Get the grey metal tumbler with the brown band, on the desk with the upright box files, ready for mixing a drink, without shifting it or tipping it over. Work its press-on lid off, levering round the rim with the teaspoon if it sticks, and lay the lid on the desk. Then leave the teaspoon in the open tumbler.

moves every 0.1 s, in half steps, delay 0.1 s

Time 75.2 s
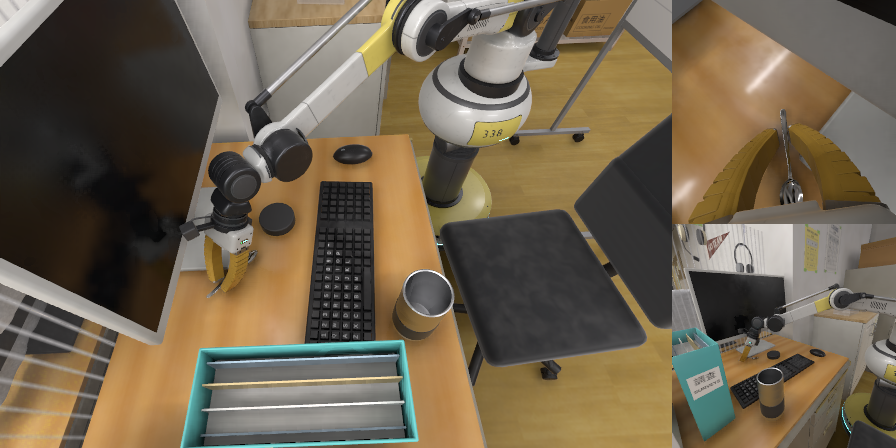C556 R433665321471588461420500560016e534578412

R508504500
R508504500
hold
hold
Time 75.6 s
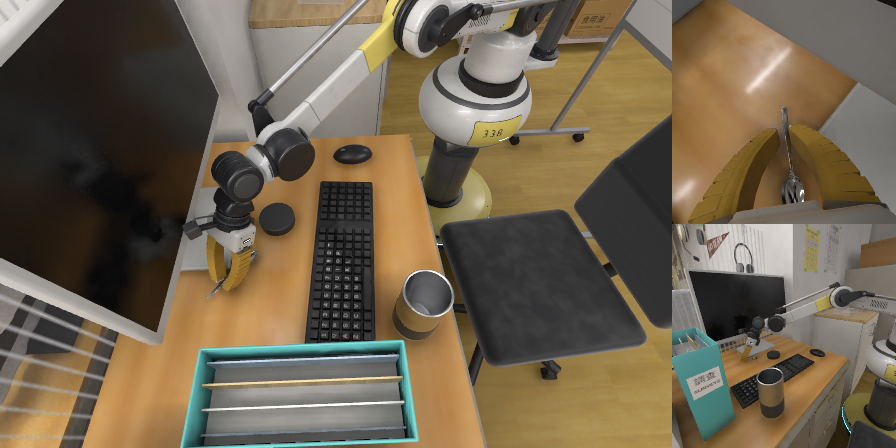C556 R434665321471587461420500560016e534576412

R504504499500498500492
R502504500500498500492
R502504500500500500492
hold
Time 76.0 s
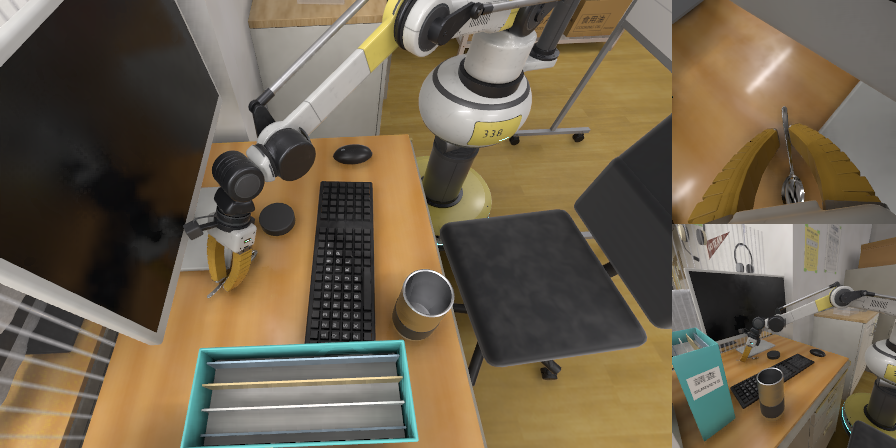C556 R434666321471587461419500559016e534576412

R502504500500500500487
hold
hold
hold
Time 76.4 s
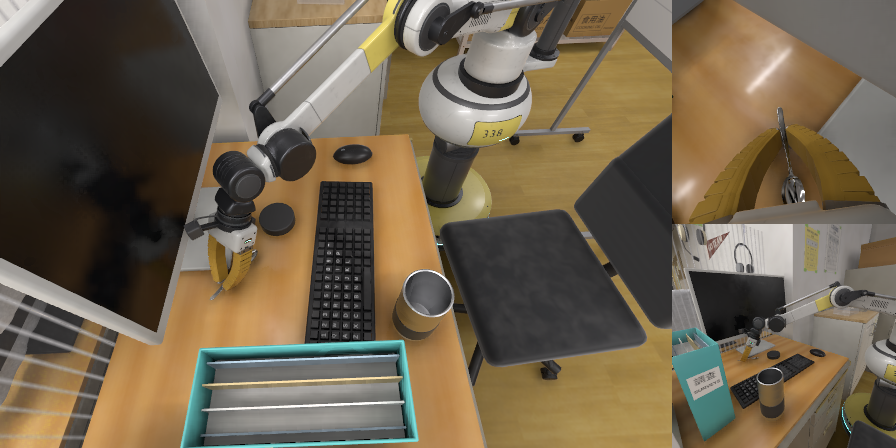C556 R434666321471587461419500559007e535575412

hold
hold
hold
R498504500
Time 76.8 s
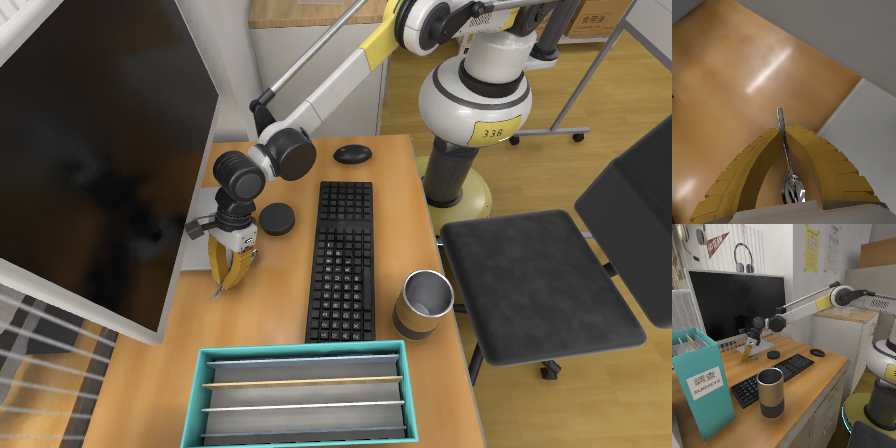C556 R434665321471587461419500559004e535575412

hold
hold
R504488499
R510470498498498502500
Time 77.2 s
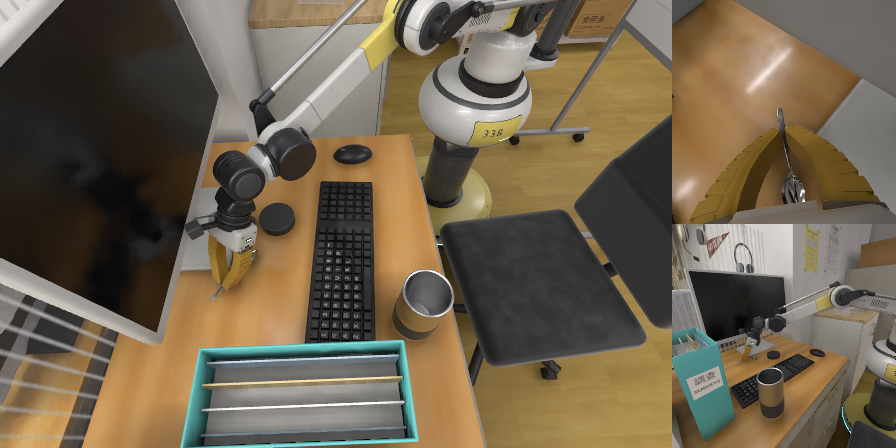C556 R434665321471587461419500559004e535575412

R521456495493496506500
R529450491489494507500
R531454493489494507500
R525464494491496506500
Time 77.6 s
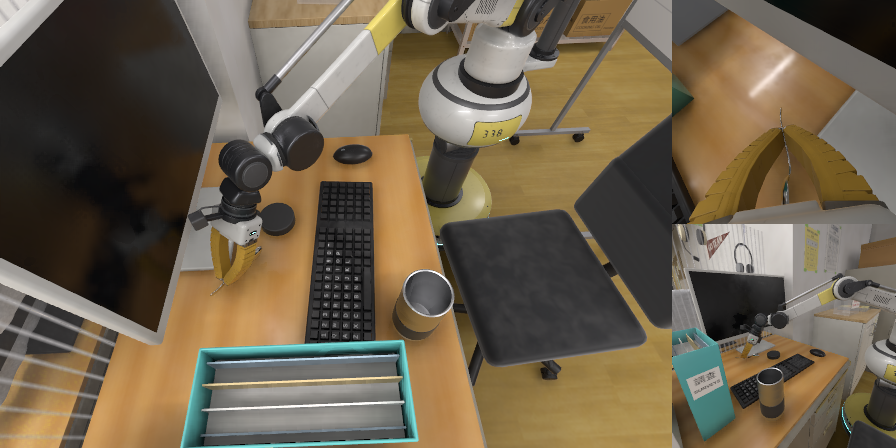C556 R438658320469585456418500557000e537564413

R513482495
hold
hold
R500500500
